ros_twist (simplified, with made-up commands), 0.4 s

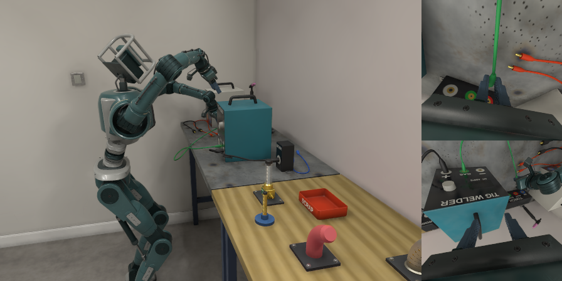R 488 -38 1236, 50 29 -81, -18 96 23, 56. L 580 230 957, 37 9 -93, -22 98 0, 13. Base. Camera 93 -1645 1487, 21 93 -30, 97 -23 -3

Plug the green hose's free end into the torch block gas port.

right_twist: {linear: {x: 0.214, y: -0.057, z: 0.051}, angular: {x: 0.11, y: -0.20, z: -0.48}}
right_gripper: {position: 0.056}
left_twist: {linear: {x: 0.147, y: -0.022, z: -0.016}, angular: {x: -0.01, y: 0.00, z: -0.50}}
left_gripper: {position: 0.000}
cmd_vel: {linear: {x: 0.000, y: 0.000}, angular: {z: 0.000}}
